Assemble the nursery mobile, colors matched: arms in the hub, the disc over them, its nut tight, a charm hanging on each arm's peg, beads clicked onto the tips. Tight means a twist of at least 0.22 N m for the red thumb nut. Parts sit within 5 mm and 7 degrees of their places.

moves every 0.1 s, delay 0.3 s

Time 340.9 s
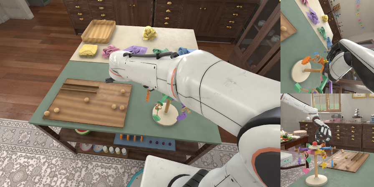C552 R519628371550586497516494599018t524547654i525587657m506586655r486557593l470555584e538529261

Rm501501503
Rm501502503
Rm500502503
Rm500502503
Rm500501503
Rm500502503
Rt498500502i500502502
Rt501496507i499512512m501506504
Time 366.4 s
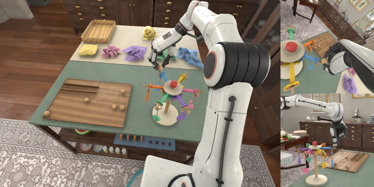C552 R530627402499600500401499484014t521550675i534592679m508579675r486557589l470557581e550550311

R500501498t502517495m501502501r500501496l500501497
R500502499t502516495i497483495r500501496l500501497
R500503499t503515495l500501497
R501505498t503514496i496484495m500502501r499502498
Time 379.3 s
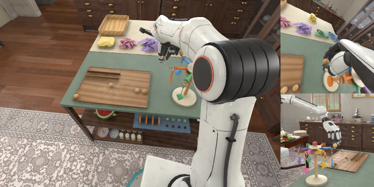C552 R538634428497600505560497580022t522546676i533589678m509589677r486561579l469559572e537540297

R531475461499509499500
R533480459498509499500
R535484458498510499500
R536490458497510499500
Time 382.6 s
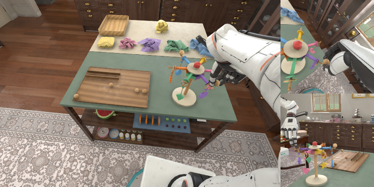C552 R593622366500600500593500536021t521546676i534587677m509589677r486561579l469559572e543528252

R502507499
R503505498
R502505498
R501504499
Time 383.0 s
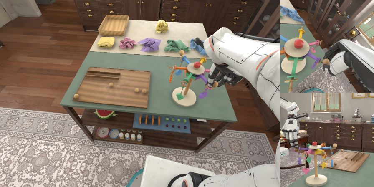C552 R593625367500600500593500537021t521546676i534587677m509589677r486561579l469559572e544528254

R500504500
hold
hold
hold
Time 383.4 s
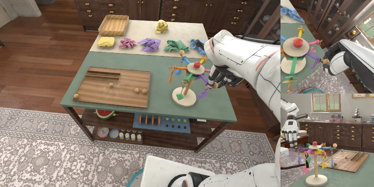C552 R594627367500600500593500537021t521546676i534587677m509589677r486561579l469559572e544528254

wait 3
Rt502515496i499493498m499493497
Rt499500500i500499500m500499500
Rt500499500i500501500m500501500
Rt500499500i500502500m500502500
Rm500501500
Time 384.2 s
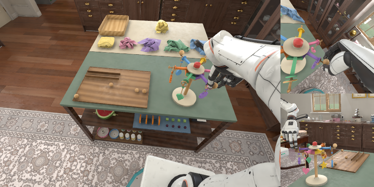C552 R593627367500600500593500537022t521546676i534587678m509589677r486561579l469559572e544528254

hold
R500500499
R500497499
Rt500501499
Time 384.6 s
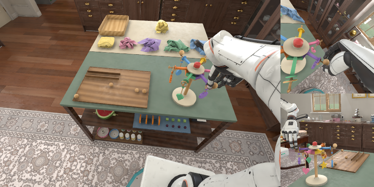C552 R593627367500600500593500537026t521543676i534590678m509591677r486561579l469559572e544528254

R500499500
Rt501501499m501499499
Rr501500500l499500500
R501500499
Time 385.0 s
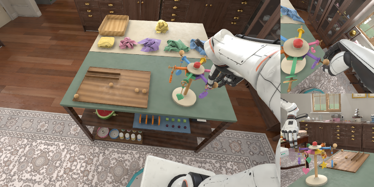C552 R593626367500600500593500536026t521544676i534590678m509592678r486561579l469559572e544528254

Rt500497501i500496500m499501501r500496515l501496513
Rl502496513
R500501499i500495500
Rt500503500i499499500m500498500r499500502l501500502
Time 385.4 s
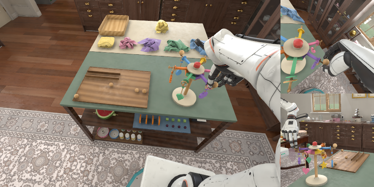C552 R593626367500600500593500537026t522544675i534590678m510591677r487561580l468559573e544528254

Rt501513497i499495498m500494498r500500497l501501497
Rt501517496i498494498m500492497r500500496
Ri499492497r500500496l501501496
Rt501517495i498490497m500492497r500500496l501501496
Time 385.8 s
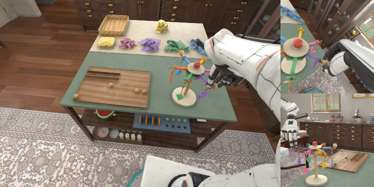C552 R593626367500600500593500537025t522542676i534586678m509591678r486557594l470555585e544528254

Rt502520493i498488496m499491496r500500496
Rt502522493m499490496r500501496l500501497
Rt502523493i498486496m499488496r500501496l500501497
R500502499r500501496l500501497
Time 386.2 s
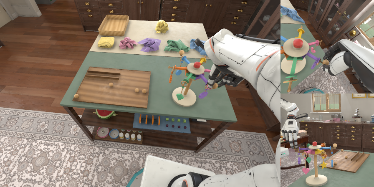C552 R593626367500600500593500537021t521545676i534585678m509589677r486557588l470557579e544528254

R500503499m500489496r500501496l500501497
R501504499
R501505499t503525491i497487495m500488495r499501497l500501498
R500507499t503529490i497485494m499487494r499502498
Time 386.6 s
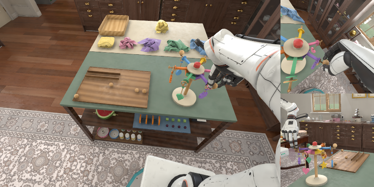C552 R593626367500600500593500537019t521546676i534584678m508588677r486558583l470558575e544528254

R500509499t504532488i497484493m499485493
R500511499t504534487i497483493m500484493r500502499
R500511499499501500500
hold
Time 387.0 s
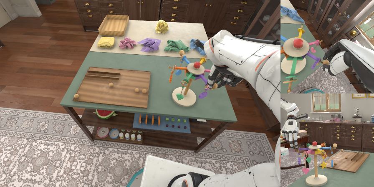C552 R593627367500600501593500537019t521546676i534584677m508588677r486560580l469560573e544528255

R500511499499500500500t504535486i496484494
hold
R500511498
hold
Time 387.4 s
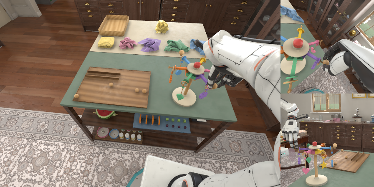C552 R594627367500600500593500536019t521546676i534584677m509588677r486561579l469560572e544528255

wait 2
R500506498t504528490i498486495m499487495l500500499
R500502498t503521494i498490497m499490497r499501499
R500499499t502514496i498493498m500493498
R500495498t501511497i498494498m500495498
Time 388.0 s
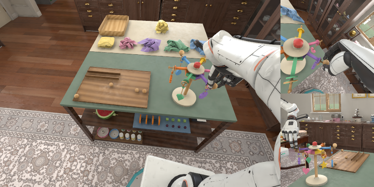C552 R594627367500600500593500536019t521546675i534584677m509589677r486561579l469560572e544528255

R500492498t501508498i499495498m500496498
R501491498t500507499i499496499m500496499
R501491498t499506499m500497499
R500493499t500501500l501500501
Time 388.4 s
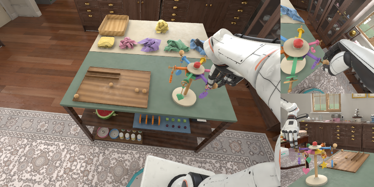C552 R593626367500600500593500536020t522546676i534585678m509589677r485562579l468560572e544528254

R500497500t500497501i500503501m500501501r500499502l501499502
Rt500495501i501505501r501496514l502496512
Rt500496501
Rm500500501
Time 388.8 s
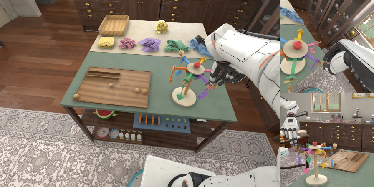C552 R593622367500600500593500536011t522551675i533581677m509586676r485562579l468560572e543528253

Rr500500503l500500503
hold
hold
hold
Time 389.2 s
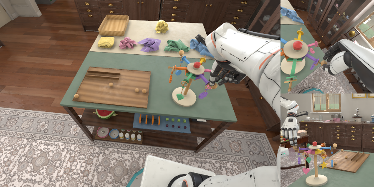C552 R593622367500600500593500536019t522546676i534586678m509587678r486558592l470556583e543528253

hold
R499487500t500494500i500506500m500506499
R496474501500499500500t500489500i500511500m500511499
R480471507500495500500m500509500
R463478513500491501500
R451492518499488501500
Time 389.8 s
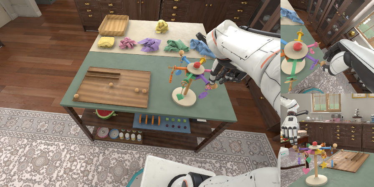C552 R593618367500600500593500536026t522543676i534590678m509591677r486558594l470556585e543528252

R446507520499487501500
R444518521499486501500
R445520520500486501500
R445522519500486501500
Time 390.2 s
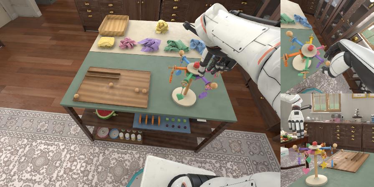C552 R577610374500600499587500549041t521535676i534597678m509597678r486558594l470556585e543528251

R445524519500486502500
R446525520501487502500
R446525519501487502500
R446525518500486502500
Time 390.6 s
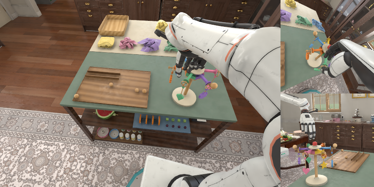C552 R553619383501600498576500566041t521535676i534597678m509597678r486558594l470556585e543528258

R446526519500486502500
R446526519501487502500
R446526518501487502500
R446526517501487501500
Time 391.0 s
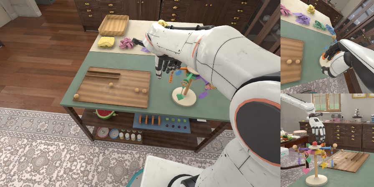C552 R529629392501600497561502579041t521535676i534597678m509597678r486558594l470556585e539530269

R447527518501487501500
R448527518502487502500
R447528518502486502500
R447527517502487502500
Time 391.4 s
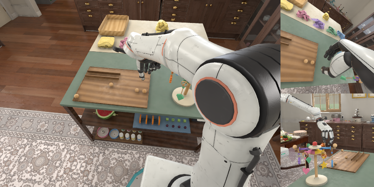C552 R508639399501600497547502588041t521535676i534597678m509597678r486558594l470556585e532534281

R448528517501487502500
R449530517501487502500
R450531517502488502500
R452534517502489502500
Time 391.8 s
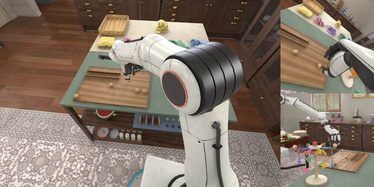C552 R483652409501600498526502597041t521535676i534597678m509597678r486558594l470556585e523541293

R455536517502489502500
R465535515502492502500
R474531512502495502500
R484525509502497502500
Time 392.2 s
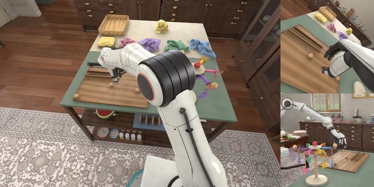C552 R461666417501600498508502600041t521535676i534597678m509597678r486558594l470556585e512552305

R491518506502498501500
R497509503
R499504500
hold
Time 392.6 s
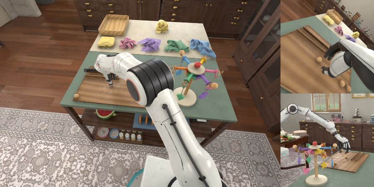C552 R451678422501600499501501600041t521535676i534597678m509597678r486558594l470556585e505564312

hold
hold
hold
R501499499
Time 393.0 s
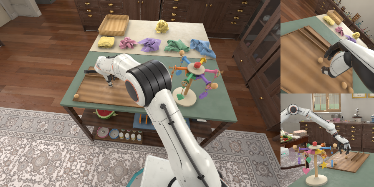C552 R450680423500600500500500600041t521535676i534597678m509597678r486558594l470556585e504566313

R501499498
hold
R501500499
hold
hold
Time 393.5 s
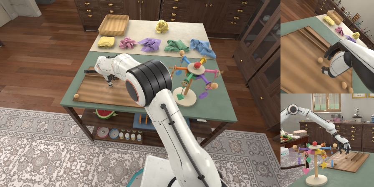C552 R451680423500600500500500600041t521535676i534597678m509597678r486558594l470556585e505565313

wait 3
R496509506
R492519513500500501500
R492525513
R494523510
R497520504
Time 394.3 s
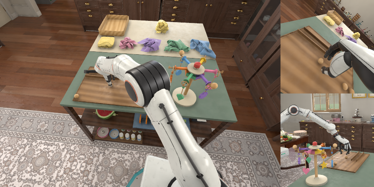C552 R449682425500600500500500600041t521535676i534597678m509597678r486558594l470556585e504567314

R500516501
R500508500
hold
hold
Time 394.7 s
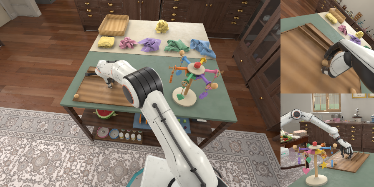C552 R447691428500600499500501600041t521535676i534597678m509597678r486558594l470556585e501577319

hold
Rt500505500i500495500m500495500
Rt500511500i500490500m500489500
Rt500503500i500499500m500499500l500500499
Rt501509498i499496499m500496498r500500497l500500497
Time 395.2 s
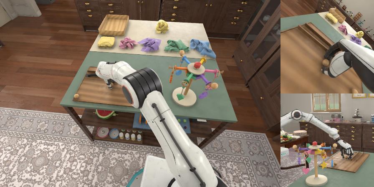C552 R447693429500600500500500600041t521535676i534597678m509597678r486558594l470556585e501578320

Rt501517495i498492498m500492497r500500496l501500496
Rt502521494i498489497m499489496r500500496l501501496
Rr499500496l501501496
Rr499500496l501501497
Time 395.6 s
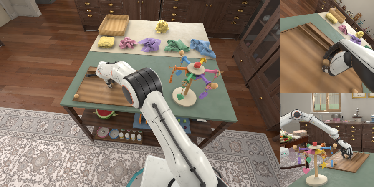C552 R447693429500600500500500600028t522543676i534592678m509592677r486558593l470556584e501578320

Rm500491497r500501496l501501497
Rt501518495r500501496l500501497
Rr500501496l500501497
hold
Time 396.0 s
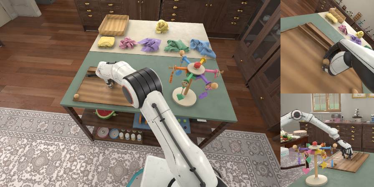C552 R447693429500600500500500600022t522546675i533589677m508589677r486557587l470557578e501578320

Rr500501497l500501497
R501499499
R501496498r499502498l500501498
R501489498
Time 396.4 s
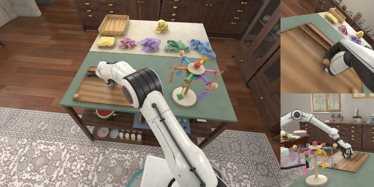C552 R447693429500600500500500600022t522546676i533589677m509589677r486558582l470558575e501578320

R501479499
R504469497500502500500
R510459494499505500500
R520457490498510499500
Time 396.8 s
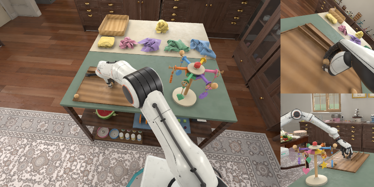C552 R447691429499600500500500600022t522546676i533589677m509589677r486560580l469559572e501576319

R532460485497517498500
R540468481497523498500
R545473479496525498500
R548477478495526498500
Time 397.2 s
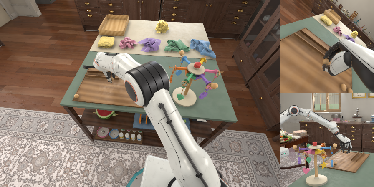C552 R450677427499600500506500600022t522546676i533589677m509589677r485560580l469559572e504566314

R549480477495527498500
R549482476495528498500
R550483476495528498500
R549483477496527498500
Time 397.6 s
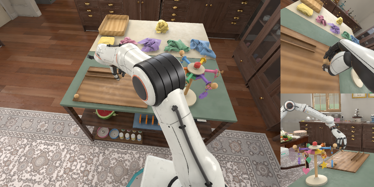C552 R470662418499600496543504590022t522546676i533589677m509589677r485560580l469559572e510555307

R549482476497527498500
R548480476497527498500
R548477475498527498500
R546475476499526497500
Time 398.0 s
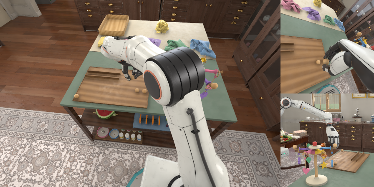C552 R488655409497600492573508568022t522546676i533589677m509589677r485560580l469559572e517549303

R545474475499526497500
R544473476499525497500
R544472476499525497500
R543472476499525497500
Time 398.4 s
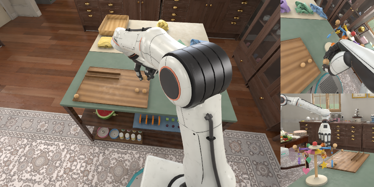C552 R510643398494600494595507529022t522546676i533589677m509589677r485560580l469559572e524543297

R544473475500526497500
R545475475500526497500
R545476475499526497500
R544481476499526497500
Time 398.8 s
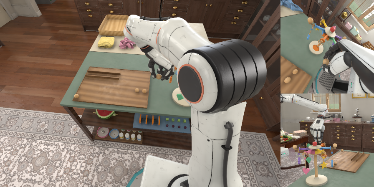C552 R529631388495600497600505492022t522546676i533589677m509589677r485560580l469559572e530538292

R541490478499524497500
R533500482499519497500
R521509489499512498500
R510511494498506499500
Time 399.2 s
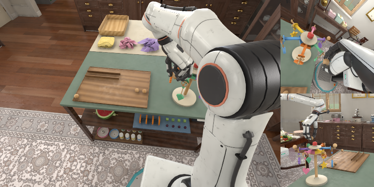C552 R547620378497600501589503455022t522546676i533589677m509589677r485560580l469559572e537535287

R504507497
hold
R501501499500500499500
hold
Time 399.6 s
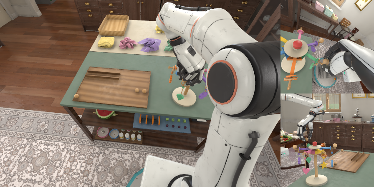C552 R557622372499600500579501438022t522546676i533589677m509589677r485560580l469559572e539535288

hold
hold
Rt501522492i499490497m500488495
Rt502531488i498485495m499484493
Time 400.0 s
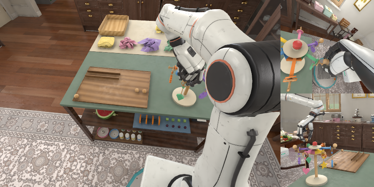C552 R557622372500600500578500438022t522546676i533589677m509589677r485560580l469559572e539536288

Rt503532487i498484495m499483493r500501499
Rt503533488i498483495m499482493
hold
Rt504531488i496482494m500485494
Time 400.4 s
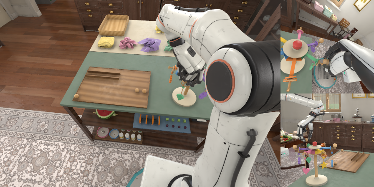C552 R557622372500600500578500438020t521548675i534589677m508588677r485560580l469559572e539536288

Rt504529489i496482494m501486494
Rt504525491i496484495m501488495
Rt503524491
Rt503523492i496485495m500489495
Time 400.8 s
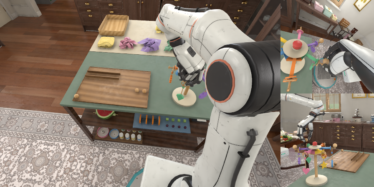C552 R557622372500600500578500438018t521549675i535589678m508587677r486561579l469559572e539536288

Rt503522492
Rt502516495i497488496m500492497
Rt502514496i498490497m500493497
hold
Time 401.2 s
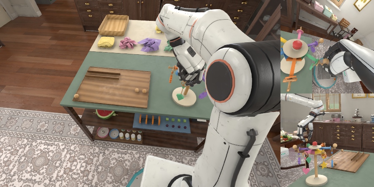C552 R557622372500600500578500438019t521548675i534590678m508587677r486561579l469559572e539536288

R500501499t502516495i497489497
R498505501
R497509502
R499509501
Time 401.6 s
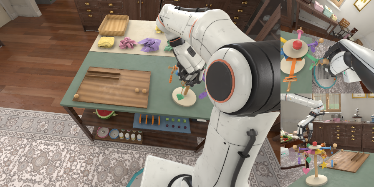C552 R557622372500600500578500438020t521547676i535589678m508587677r486561579l469559572e539536288

R501507498
R502505496
R501504496
R501505497t503517494
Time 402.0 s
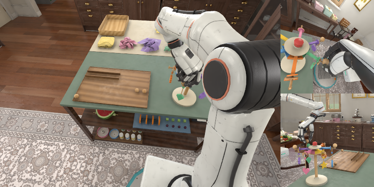C552 R556625373500600500578500438020t521547675i534589678m508587677r486561579l469559572e539536290

R500504499i497488496
hold
Rt502518494
Rt502519494i497487496m501492497
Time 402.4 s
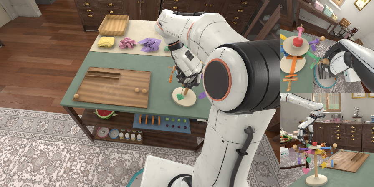C552 R557627372500600500578500438019t522547675i534589678m508587677r486561579l469559572e539536289

R501501498
hold
hold
hold
hold
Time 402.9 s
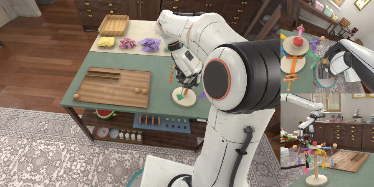C552 R556627373500600500578500438019t522547675i534589678m508587677r486561579l469559572e539536290

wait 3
R501502499
hold
hold
Rt503525492i497484495m500490496
Rt503528490i497482494m500488495
Rt504529489i496481493
hold
Rt503528490i496482494
